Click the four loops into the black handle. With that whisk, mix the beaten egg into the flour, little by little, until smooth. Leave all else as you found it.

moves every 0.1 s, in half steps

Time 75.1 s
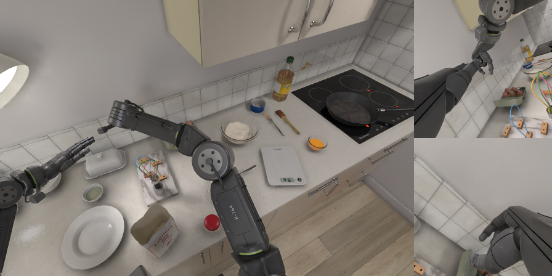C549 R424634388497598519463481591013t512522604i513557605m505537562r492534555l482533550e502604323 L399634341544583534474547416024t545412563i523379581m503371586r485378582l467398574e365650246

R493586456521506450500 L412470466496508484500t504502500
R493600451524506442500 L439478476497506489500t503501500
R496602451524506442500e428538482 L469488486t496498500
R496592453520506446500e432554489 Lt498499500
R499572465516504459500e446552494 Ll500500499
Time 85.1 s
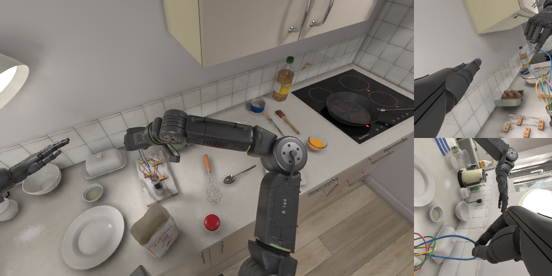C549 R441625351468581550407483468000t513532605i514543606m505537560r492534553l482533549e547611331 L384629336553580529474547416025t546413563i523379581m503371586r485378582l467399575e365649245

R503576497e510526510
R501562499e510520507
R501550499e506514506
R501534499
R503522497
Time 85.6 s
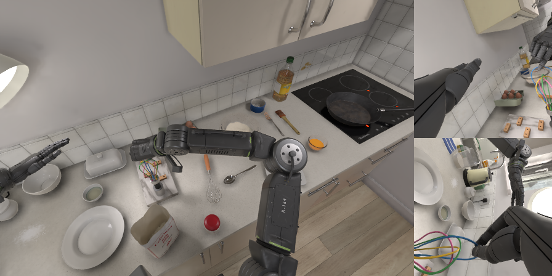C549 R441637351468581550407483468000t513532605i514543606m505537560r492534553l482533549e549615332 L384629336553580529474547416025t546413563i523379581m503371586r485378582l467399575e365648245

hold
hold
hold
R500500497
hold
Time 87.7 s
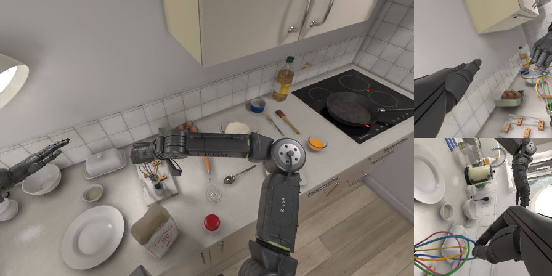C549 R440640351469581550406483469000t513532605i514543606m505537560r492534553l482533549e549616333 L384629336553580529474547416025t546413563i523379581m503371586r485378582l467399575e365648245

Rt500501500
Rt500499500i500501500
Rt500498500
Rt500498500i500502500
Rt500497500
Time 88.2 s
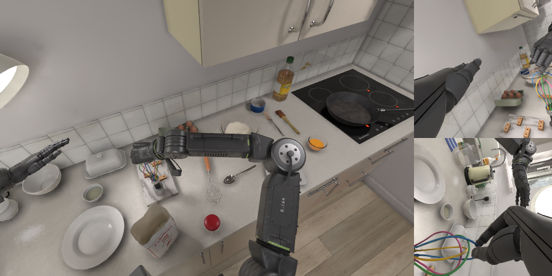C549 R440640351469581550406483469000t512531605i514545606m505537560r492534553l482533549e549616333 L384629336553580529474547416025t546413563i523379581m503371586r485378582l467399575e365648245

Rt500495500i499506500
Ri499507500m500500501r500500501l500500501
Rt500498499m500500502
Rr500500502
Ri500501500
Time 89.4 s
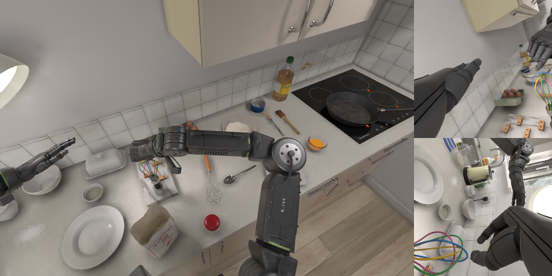C549 R441636351469581550406483469006t512526604i513552606m505537562r492534556l482533550e549615332 L389631338550581530474547415025t546413563i523379581m503371586r485378582l467399575e365649245

R533414496 L613530537506490520500
R549400496e525476480 L630534542508488523500
R559400494e530478479 L640538547508488523500
R558406496e527480479 L646538547510488524500
R545428494e517486486 L646538547510488524500
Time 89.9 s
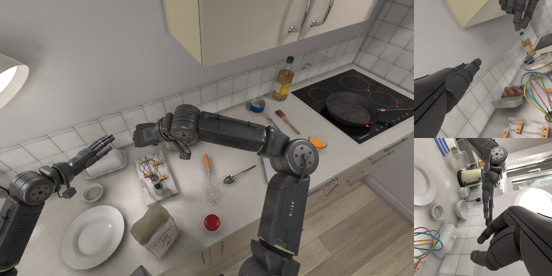C549 R450617351469581550406483469006t512526604i513552606m505537562r492534556l482533550e553611329 L415639347534587537474546415025t546413563i523379581m503371586r485378582l467399575e368650251

R531450497e511492492 L644540548510488524500
R517472497e504496496 L644538548510488524500
Re501498499 L637542547508488523500
L612550535507490518500
L579562525506492514500
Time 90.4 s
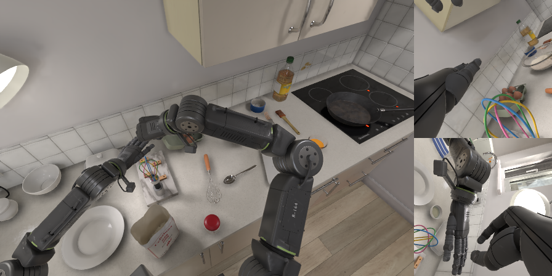C549 R453613351469581550406483469006t512526604i513552606m505537562r492534556l482533550e555610327 L441648357517588544473547416025t546413563i523379581m503371586r485378582l467399575e378648266

L542566511
L518560504
L506548500
L503536500
L504528501
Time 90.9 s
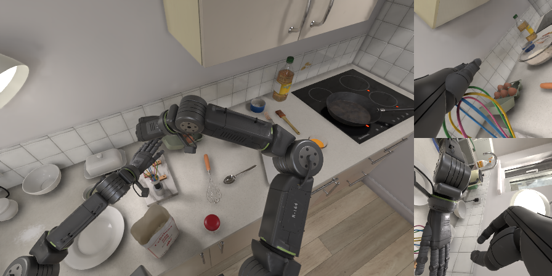C549 R453612351469581550406483469006t512526604i513552606m505537562r492534556l482533550e555610327 L445657358514588545473547416025t546413563i523379581m503371586r485378582l467399575e381654269

L503530503
L501536507
L499538510
L499538510
L497536508
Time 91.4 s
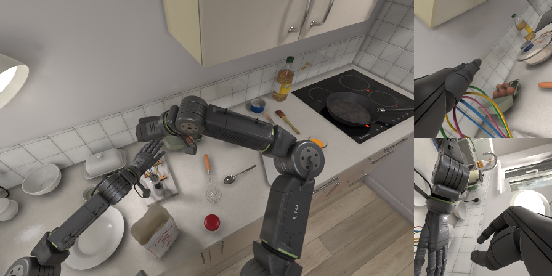C549 R453612350469581550406483469006t512526604i513552606m505537562r492534556l482533550e555610328 L446658358514589544473546416025t546413563i523379581m503371586r485378582l467399575e382654270

hold
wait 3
R496500507
R494502511
R494502511 Lt501500500
hold
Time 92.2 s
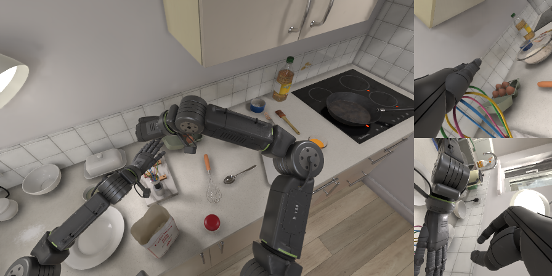C549 R453612351469581550406483469006t512526604i513552606m505537562r492534556l482533550e554610328 L446658358513589544472546416025t547413563i523379581m503371586r485378582l467399575e382654270

R496502507
Lt501500500
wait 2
R508508508496502501500 L497526506t498499500e496514493
R520518514490506504500 L497514503t497499500e494504494
R547536524480514508500 L497496500t497499500
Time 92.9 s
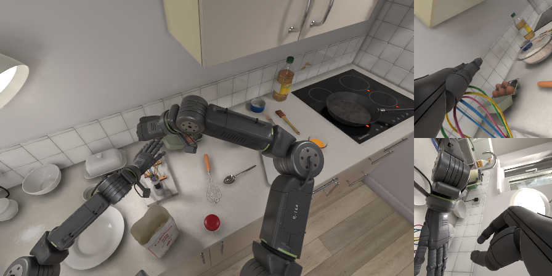C549 R454613352469581549406482471006t512526604i513552606m505537562r492534556l482533550e555611328 L446658358513589544472546415025t547413563i523379581m503371586r485378582l467399574e382653270

R571552534470522513500 L499474499
R596566540460528517500e589562482 L497446497500500492500
R612574541453532518500e598570473 L494426494494502483500
R620580541451534518500e598576465 L486436492483506466500t501500500
R619582542449536520500e589578459 L476464493475510449500
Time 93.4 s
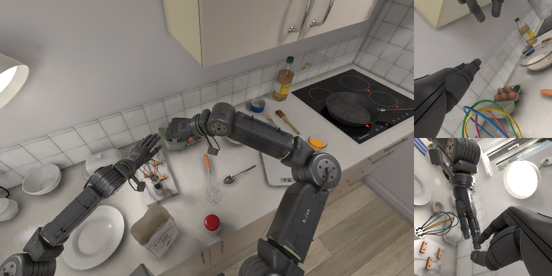C549 R469625359467588535406468492006t512526604i513552606m505537562r492534556l482533550e572623324 L445651358518589542475545414025t546413562i523379581m503371586r485378582l467399574e381648269

R612582544452534517500e579572455 L467492496466512438500
R599574540456530516500e564558456 L462508499463512432500
R576556531466524511500 L463520497462512431500
R555540518476516507500 L466532497462512431500
R531522508487510504500 L467552496460512432500
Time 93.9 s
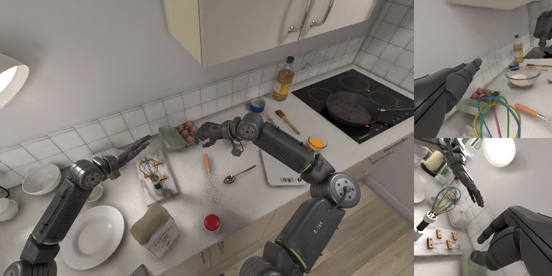C549 R491640367462591514412459524006t512526604i513552606m505537562r492534556l482533550e585635316 L440650357562577515485530406025t547413562i523379581m503371586r485378582l467399574e380656267

L467572496460512432500
L467592496459512431500
L469604497460512432500
L470604496463512435500
L476598496467512442500
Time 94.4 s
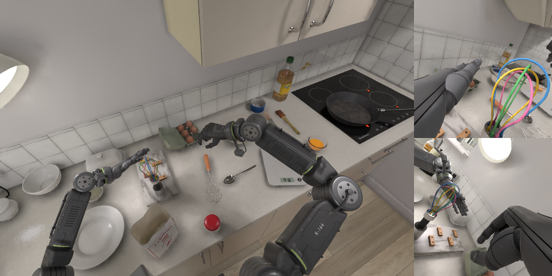C549 R493642367461591512413459527006t512526604i513552606m505537562r492534556l482533550e586636315 L434666356591541491486510401025t547413562i523379581m503371586r485378582l467399574e385674266

L483576494475508455500
L489554494482506467500
L494530494
L496514496494502492500
hold
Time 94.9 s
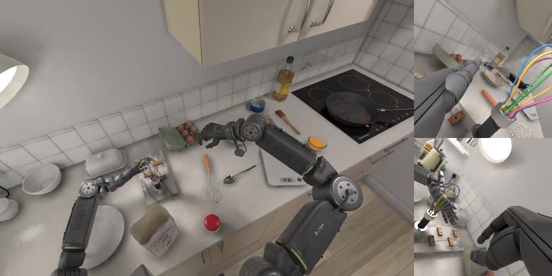C549 R493642367461591512413459527006t512526604i513552606m505537562r492534556l482533550e586636315 L432677356597518484483501401025t547413562i523379581m503371586r485378582l467399574e390681266

hold
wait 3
R499498496 L499498496
R500496492 L496498496
R500496489
L496498496
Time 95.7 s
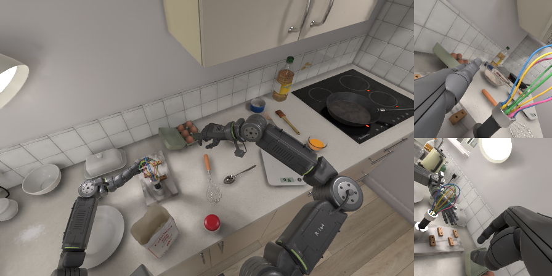C549 R493642367461591512413459527006t512526604i513552606m505537562r492534556l482533550e586636315 L432677355597517483483500401025t547413562i523379581m503371586r485378582l467399574e390681266

hold
L499498496
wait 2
Lt502501501i500501502l499498497
Lt514514508i498507508m500504504r500501502
Lt518537523i497515514m500516512r501508508l501500500
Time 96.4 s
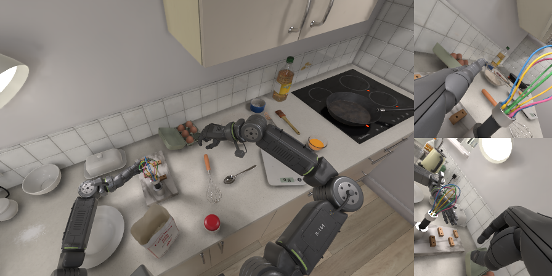C549 R493642366461591512413459527006t512526604i513552606m505537562r492534556l482533550e586636315 L432677355597517483483500401027t551416565i522381584m503372587r485378582l467399574e390681266

Lt502561535i496522517m500528516r502514512l504505505
Lt468574534i497521514m500528513r503522514l507509509
Lt454561519m500520507r503523512l507510508
Lt461538505i499510505m500512503l505507505
Lt480518497
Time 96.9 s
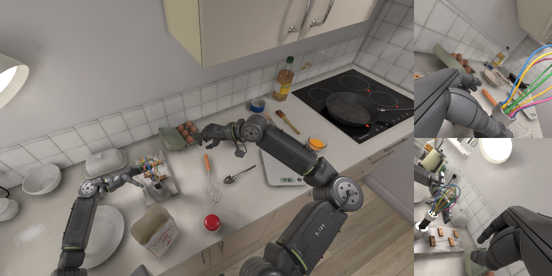C549 R493642366461591512413459527006t512526604i513552606m505537562r492534556l482533550e586636315 L432677355597517483483500401081t519506605i518409604m503409605r489408601l475411585e390681266

Lt491508498r500503501
L504498496t496494500i500505501m500506500r500506501l501504503
L514500494t498488501i500508501m500511500r500511500l501508504
L528504492t499489501i500507501m500511500r500512500l501508504
L548508489i500506501m500505500r500505500l501506503
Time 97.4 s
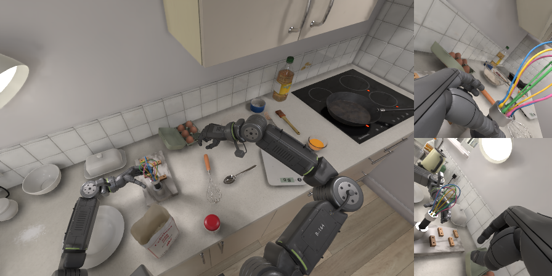C549 R493642366461591512413459527006t512526604i513552606m505537562r492534556l482533550e586636315 L434677355597517483483500401066t513498606i518419605m503421605r489421602l477420589e390682265

L562510486t500499499i500503500r500503500
L572512484t500501500i500505500m500502500
L572510484t500502500i500499500
L565510486t500498500i500501500m500501500e510516496
L552508487t500485500i500506501m500503500
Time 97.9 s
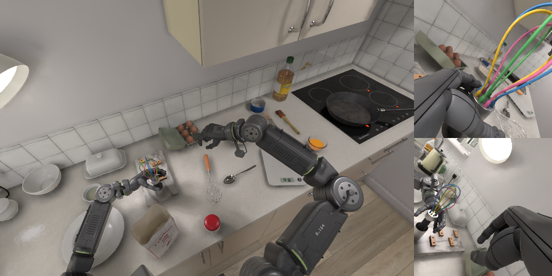C549 R493642366461591512413459527006t512526604i513552606m505537562r492534556l482533550e586636315 L448679353597517483483500401062t513497605i518423606m503423605r489422602l477422591e393686264

L538506490t501474497i500514500m500506499
L525504492t500505499i500499500m500500499
Lt499512499i500496499m500499500r500502500l500501500
Lt499517499i500493499m500497500r500501500l499500500
Lt500506499l500499500
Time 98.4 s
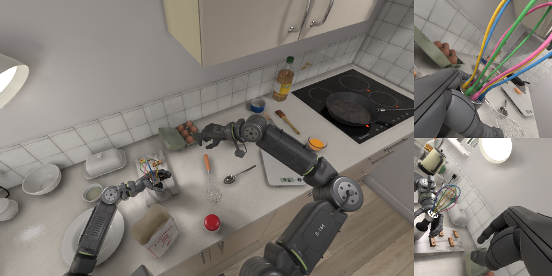C549 R493642366461591512413459527006t512526604i513552606m505537562r492534556l482533550e586636315 L453680352597517483483500401060t513497604i518424605m503424605r489424602l477422591e393688263

Lt500502500m500499500r500499500
hold
Li500504500m500505500r500505500l500503501
Li500512500m500508501r499511500l496503501
Li502505502m499506503r497508501l498511503
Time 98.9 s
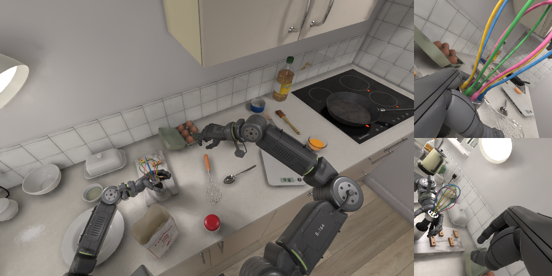C549 R493642366461591512413459527006t512526604i513552606m505537562r492534556l482533550e586636315 L453680352597517483483500401057t512498604i518429605m503428605r489429602l476426592e393688263

Li502512499m500512498r499512499l498512503
Li502512498m500512497r500512498l499512502
Li501512498m501512497r501512498l500512501
Li499512497m501511496r501511497l502511500
Li499511496m501511495r501511496l504510499
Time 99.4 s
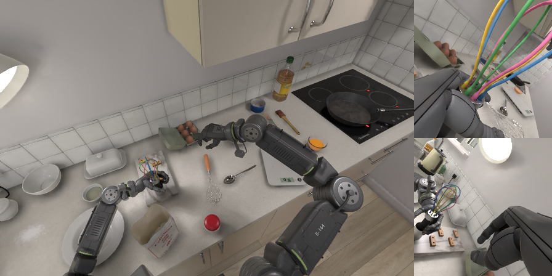C549 R493642366461591512413459527006t512526604i513552606m505537562r492534556l482533550e586636315 L453680352597517483483500401037t513498605i519448603m504447601r489448599l476447595e393688263

Li498511496m500511495r502510495l504510498
Li499511495m500510494r502510495l504510498
Li499510495m500509494r501509494l504510497
Li499510494m500509493r501509494l504510496
Li498509493m500508493r501508493l504510496
